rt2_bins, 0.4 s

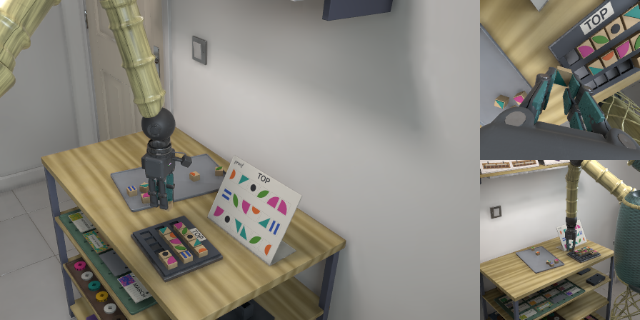R 565 -349 88, 1 0 -100, -100 -6 -1, 25. Base. Camera -412 -933 825, 83 30 -47, 36 -93 4

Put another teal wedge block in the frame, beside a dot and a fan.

0 79 106 127 128 128 62 221 128 128 128
